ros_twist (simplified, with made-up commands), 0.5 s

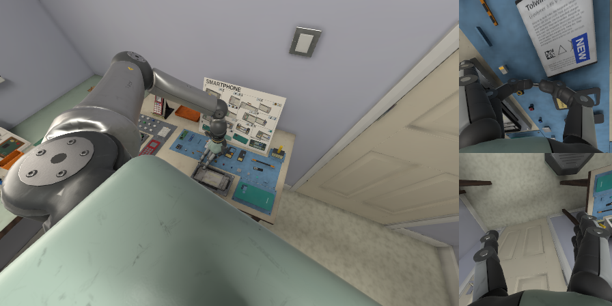R 396 -398 1214, 0 0 -100, 0 100 0, 126, tips 0 -75 145, 23 74 147, 0 74 147, -23 74 147. L 428 323 785, -10 3 -99, 94 -32 -11, 8, tips 0 14 129, 23 -96 135, 0 -11 131, -23 -99 132. Base. Head 33 58. Camera 111 37 1503, 44 29 -85, 55 -84 0

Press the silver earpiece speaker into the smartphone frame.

right_twist: {linear: {x: 0.000, y: 0.000, z: 0.000}, angular: {x: 0.00, y: 0.00, z: 0.00}}
right_gripper: {position: 0.126}
right_thumb: {thumb_x: 0.000, thumb_y: 0.000, thumb_z: 0.000}
right_index: {index_x: 0.000, index_y: 0.000, index_z: 0.000}
right_middle: {middle_x: 0.000, middle_y: 0.000, middle_z: 0.000}
right_ring: {ring_x: 0.000, ring_y: 0.000, ring_z: 0.000}
left_twist: {linear: {x: -0.003, y: 0.006, z: 0.032}, angular: {x: 0.00, y: 0.00, z: 0.00}}
left_gripper: {position: 0.000}
left_thumb: {thumb_x: 0.000, thumb_y: 0.000, thumb_z: 0.000}
left_index: {index_x: 0.000, index_y: 0.000, index_z: 0.000}
left_middle: {middle_x: 0.000, middle_y: 0.000, middle_z: 0.000}
left_ring: {ring_x: 0.000, ring_y: 0.003, ring_z: 0.003}
cmd_vel: {linear: {x: 0.000, y: 0.000}, angular: {z: 0.000}}
head: {pan: 0.00, tilt: 0.00}
